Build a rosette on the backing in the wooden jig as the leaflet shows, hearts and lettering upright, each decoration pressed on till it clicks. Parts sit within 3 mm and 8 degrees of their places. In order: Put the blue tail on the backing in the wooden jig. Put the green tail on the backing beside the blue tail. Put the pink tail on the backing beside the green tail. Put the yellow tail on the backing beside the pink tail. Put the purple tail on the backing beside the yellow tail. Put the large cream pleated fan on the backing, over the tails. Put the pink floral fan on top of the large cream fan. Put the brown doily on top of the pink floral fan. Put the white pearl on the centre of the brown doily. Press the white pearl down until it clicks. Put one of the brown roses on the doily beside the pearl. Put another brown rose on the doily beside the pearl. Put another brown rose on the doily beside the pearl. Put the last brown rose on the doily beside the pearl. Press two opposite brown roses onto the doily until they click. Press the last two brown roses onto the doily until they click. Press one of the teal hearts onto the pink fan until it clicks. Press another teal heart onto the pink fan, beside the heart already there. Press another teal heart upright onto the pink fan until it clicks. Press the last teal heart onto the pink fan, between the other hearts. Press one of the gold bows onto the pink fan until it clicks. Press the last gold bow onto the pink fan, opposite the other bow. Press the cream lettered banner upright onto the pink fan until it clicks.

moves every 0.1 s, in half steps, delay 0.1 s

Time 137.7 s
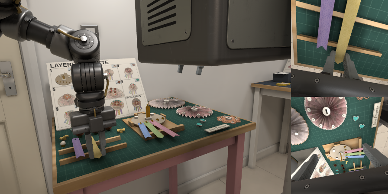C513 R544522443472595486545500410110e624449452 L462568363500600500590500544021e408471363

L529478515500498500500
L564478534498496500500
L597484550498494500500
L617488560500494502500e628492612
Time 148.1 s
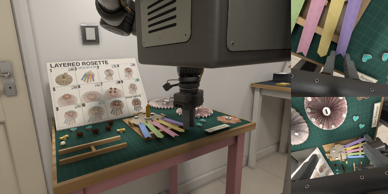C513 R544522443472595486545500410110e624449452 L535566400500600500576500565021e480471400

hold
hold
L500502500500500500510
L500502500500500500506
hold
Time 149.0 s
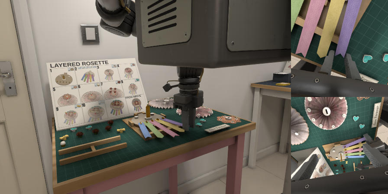C513 R544523444472595486545500411110e624449452 L535566400500600500576500565027e480471400

R477544573518462494460 L429458489
R470558594523452491464 L393464485500500500507
R463564604525446489500 L373472482
R463564606526444488500 L367478481
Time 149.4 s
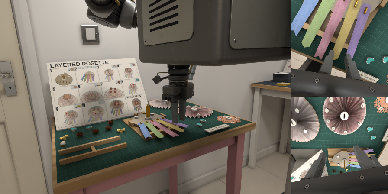C513 R541531457479597491565507425060e613451454 L522558398500600500576500565032e467463399

R467564607524444487500 L367478479
R469564608522444485500 L369478480e375466448
R468564610522442485500 L369478480
R468560601520446484500 L369478481500498502500
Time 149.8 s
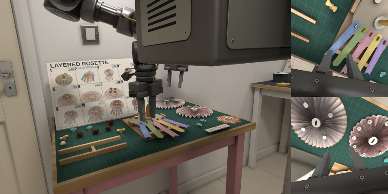C513 R534544479490599500590509457045e593455455 L495554395500600500576500565034e441458391

R473554590516452485500 L365480479
R477538571513464489500 L367478481
R485526548510474492500 L367478479
R492514527507486496500 L371478480
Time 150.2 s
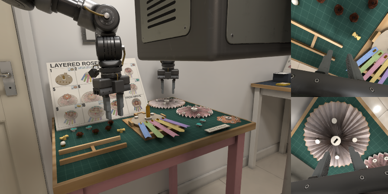C513 R528555497499600508599502489045e569462450 L468549391500600500575500566034e417452374

L371478480e423474391
R499502504502498499500 L379480482
R500500502 L393482483
R498498501500500500500 L414484488
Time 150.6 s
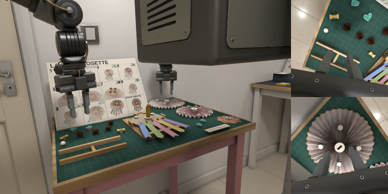C513 R527557500501599511600500496045e563466447 L442545387500600500575500566034e401448353

R500500500 L441490490
L468494497
L488498499
hold
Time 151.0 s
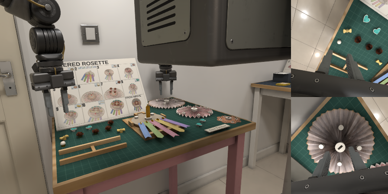C513 R527557500501599511600500496045e563466447 L429543385500600500575500566034e396447342

hold
hold
R500504500500492500500
R500512500500482500500
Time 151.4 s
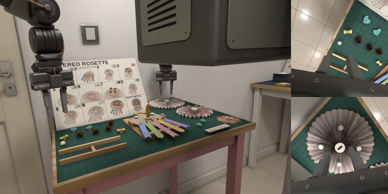C513 R527557501501599511600500496045e563466447 L429543385500600500575500566034e396447342

R502526500500468500500
R502534500500462500500
R502536500500470500500e499534496
R500532500500484500500
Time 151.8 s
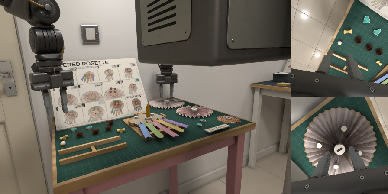C513 R527561501499599510599500515045e564468447 L429543385500600500575500566034e396447342

R500524498
R500512500500498500474
R500504500
hold
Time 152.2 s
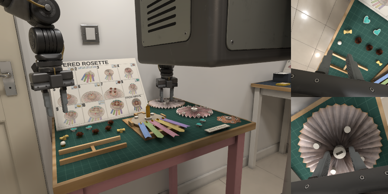C513 R527566501498599510597500522045e562473446 L429543385500600500575500566034e396447342

hold
hold
hold
hold
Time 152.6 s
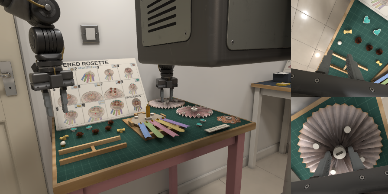C513 R527566501498599510597500522034e562473446 L429543385500600500575500566034e396447342

hold
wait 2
R500482500
R501464494
R501444467500502500500
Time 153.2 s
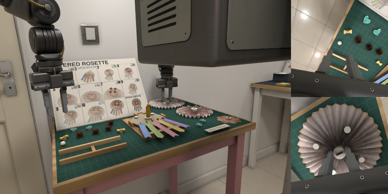C513 R527565500498599510597500522029e562473446 L429543385500600500575500566034e396447342

R502436431
R502438402
R503448384
R501458375
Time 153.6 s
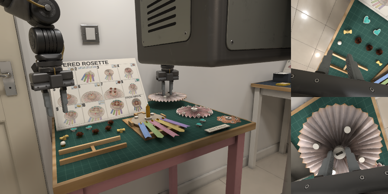C513 R527554489498599511598500521029e576460452 L429543385500600500575500566034e396447342

R497462374
R484466375498502500500
R469472380e473474494
R447478385e433458480
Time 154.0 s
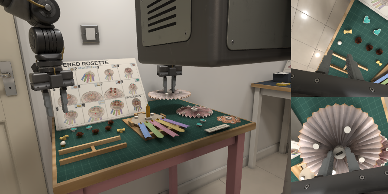C513 R526546464497599511598500521029e584454454 L429543385500600500575500566034e396447342

R429484393e414466474
R421490397e405486467
R418490405500502500500e401476458
R428496413e404478453
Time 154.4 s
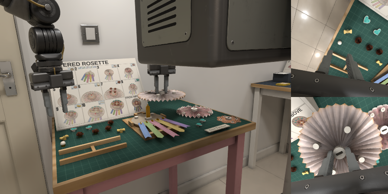C513 R513542442498599510598500521029e568448449 L429543385500600500575500566034e396447342

R440498431e427490460
R462508452e455506475
R481514477
R494512492
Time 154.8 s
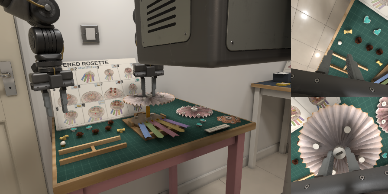C513 R500542428498599511598500520029e552446441 L429543385500600500575500566034e396447342

hold
hold
hold
R500506500
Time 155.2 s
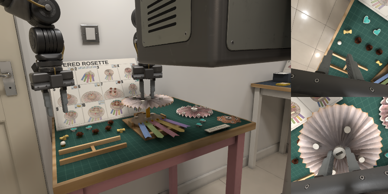C513 R500543427498599511598500520029e551447440 L429543385500600500575500566034e396447342

R500512500498500500500
R500514500
R500512500
R500510500
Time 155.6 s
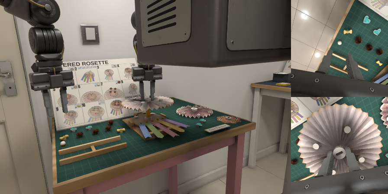C513 R499545427498600510598500520029e551449440 L429543385500600500575500566034e396447342

R500510498
R500512498
R500514500
R502510500
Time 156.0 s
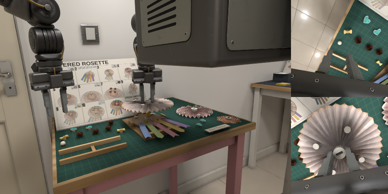C513 R499547427498599510598500520029e550450440 L429543385500600500575500566034e396447342

hold
hold
hold
R500520500
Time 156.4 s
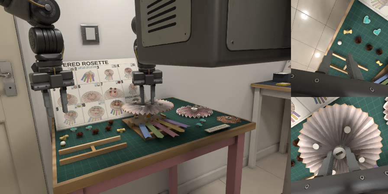C513 R500549427498600510598500520029e550451440 L429543385500600500575500566034e396447342

R500540500
R500550500
R500544500
R500530498
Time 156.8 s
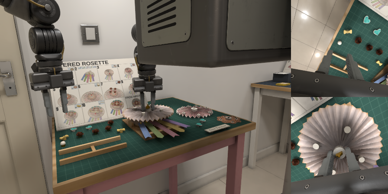C513 R499556427498600510598500520029e550456440 L429543385500600500575500566034e396447342

R500516498502500500510
R500506500500500500509
hold
hold
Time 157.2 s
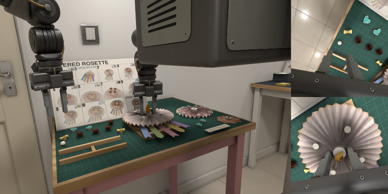C513 R499560427498600510598500520038e549460440 L429543385500600500575500566034e396447342

hold
hold
R500482498
R502460500
R507430504
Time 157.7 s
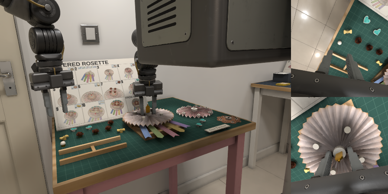C513 R499559427498600510598500520038e549459440 L429543385500600500575500566034e396447342

R520412511500500500508
R551432526498500500500e557444528
R584470544494500499500e585470541
R606508558494500499500e604496547
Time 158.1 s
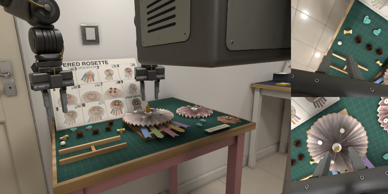C513 R504544429498600510598500520046e556448443 L429543385500600500575500566034e396447342

R609528559494500499500e611510545
R611536559494500499500
R606534556492500498500
R606534556
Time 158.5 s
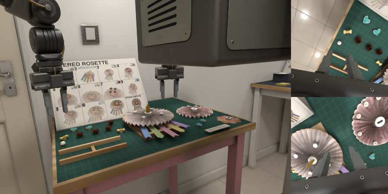C513 R526548441498600506598501520046e578449452 L429543385500600500575500566034e396447342

R603534553494502499500
R595530549
R579524541496500499500e571508502
R553516529
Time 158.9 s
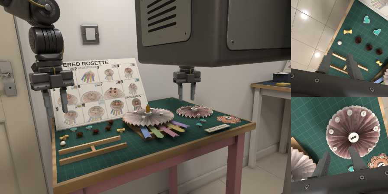C513 R546554451499600501598500519046e599454455 L429543385500600500575500566034e396447342

R533510518498500500500
R515504508
hold
hold
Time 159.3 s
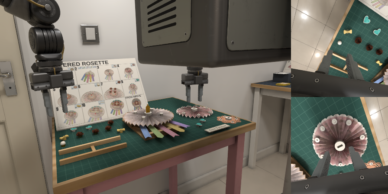C513 R555557456499600500598501519046e606454455 L429543385500600500575500566034e396447342

R500500500
hold
R500508500
R500524500
R500540500
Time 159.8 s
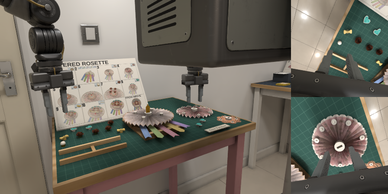C513 R555558456500600500598500519046e606455455 L429543385500600500575500566034e396447342

R501546502500500498500
R501538502
R500522500
R500510498
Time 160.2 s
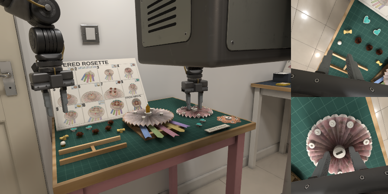C513 R555566456500600500598500519046e604461455 L429543385500600500575500566034e396447342

hold
R500500500
R500500500500500500473
hold
hold
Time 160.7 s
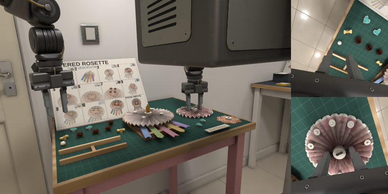C513 R555567456500600500598500519046e604462455 L429543385500600500575500566034e396447342

hold
hold
hold
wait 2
R493482496
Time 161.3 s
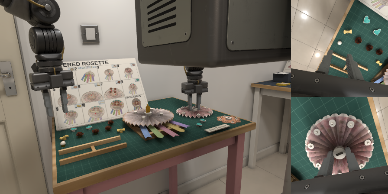C513 R555567456500600500598500519029e604462455 L429543385500600500575500566034e396447342

R480464489
R454442477
R431428463e445450499
R412418453e427442495
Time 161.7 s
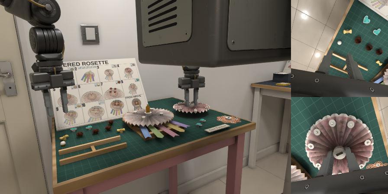C513 R549559453500600500598500519029e601458455 L429543385500600500575500566034e396447342

R405418449e416444489
R400430444e410458483
R394444442e401468477
R387474439e388486470
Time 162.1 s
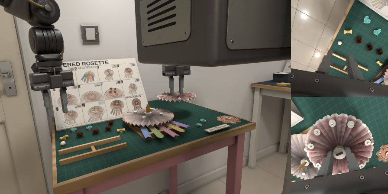C513 R529543442500600500598500519029e585447453 L429543385500600500575500566034e396447342

R383498438e384502462
R394512444
R411514452
R438510467
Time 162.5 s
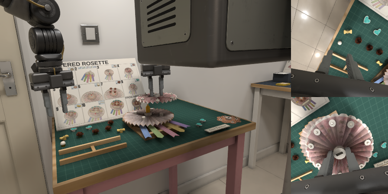C513 R507543431501600500598499519029e562447446 L428543385500600500575500566034e396447342

R462508477
R482502490
R495500497500500502500
R500500500
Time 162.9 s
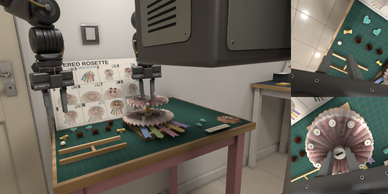C513 R499544427500600500598500519029e552449441 L429543385500600500575500566034e396447342

hold
hold
R500504500
R500510500
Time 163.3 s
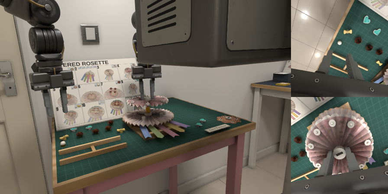C513 R499544427500600500598500520029e553449442 L429543385500600500575500566034e396447342

R500514500
R502512500
R502510500
R500510500
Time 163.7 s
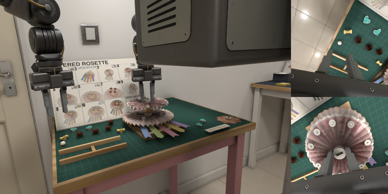C513 R500547427500600500598500519029e552451442 L429543385500600500575500566034e396447342

R500512500
R500514500
hold
hold
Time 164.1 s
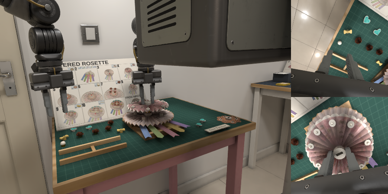C513 R500549427500600500598500519029e552453442 L429543385500600500575500566034e396447342

hold
R500518500
R500534500
R500532500
R500518500502500500510
